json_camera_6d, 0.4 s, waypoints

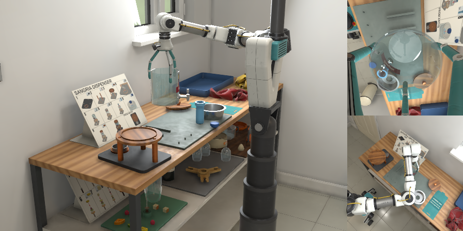R -44 -199 2339, 0 94 33, -36 -31 88, 142, tips 0 -77 200, 68 40 201, -66 39 201. Base. Camera 846, -1 -95 -32
{"arm": {"position": [-0.044, -0.199, 2.339], "rotation": [-0.931, 0.124, -0.343, -0.365, -0.306, 0.879], "gripper": 0.142, "thumb": [0.000, -0.077, 0.200], "index": [0.068, 0.040, 0.201], "middle": [-0.066, 0.039, 0.201]}, "base": [0.000, 0.000, 0.000]}

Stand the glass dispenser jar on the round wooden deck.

{"arm": {"position": [-0.066, -0.176, 2.257], "rotation": [-0.623, 0.255, -0.739, -0.782, -0.204, 0.589], "gripper": 0.127, "thumb": [0.000, -0.049, 0.202], "index": [0.027, 0.015, 0.201], "middle": [-0.026, 0.015, 0.201]}, "base": [0.000, 0.000, 0.000]}
